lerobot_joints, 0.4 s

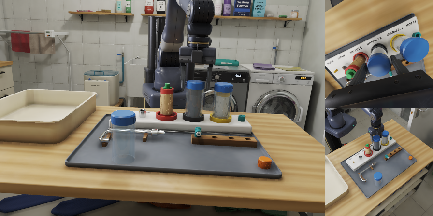R joints 4 38 69 0 73 -162, 572 -40 153, -1 0 -100, 39 92 0, 67. Torso joints 513. Camera 1370 -334 318, -93 22 -28, 22 98 3
{"j1.pos": 4.5, "j2.pos": 38.1, "j3.pos": 68.9, "j4.pos": 0.0, "j5.pos": 73.2, "j6.pos": -161.5, "grip.pos": 61, "t1.pos": 513.4}

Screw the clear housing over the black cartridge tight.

{"j1.pos": 4.6, "j2.pos": 37.9, "j3.pos": 69.3, "j4.pos": 0.3, "j5.pos": 72.8, "j6.pos": -167.8, "grip.pos": 58, "t1.pos": 513.4}
